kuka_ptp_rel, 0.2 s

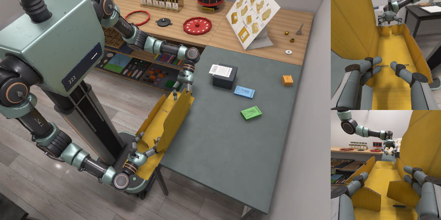R joints -6 5 77 94 -87 -25, 363 -36 901, 6 100 -3, 99 -5 11, 79, tips 0 -49 145, 12 47 147, -12 48 147. L joints -1 30 87 89 -90 -13, 403 222 914, -1 -86 -51, -99 9 -13, 18, tips 0 19 146, 12 -16 146, -12 -17 147. Torso joints 811. Base. Camera 718 -388 1764, -33 49 -81, 90 42 -11

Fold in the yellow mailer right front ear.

R: GRIP(83.9)
R: SET_middle({middle_x 0.0, middle_y -1.0, middle_z -0.6})
L: PTP_REL {A1 7.79, A2 0.12, A3 -11.34, A4 -0.22, A5 -3.59, A6 -2.45}
L: GRIP(18.1)
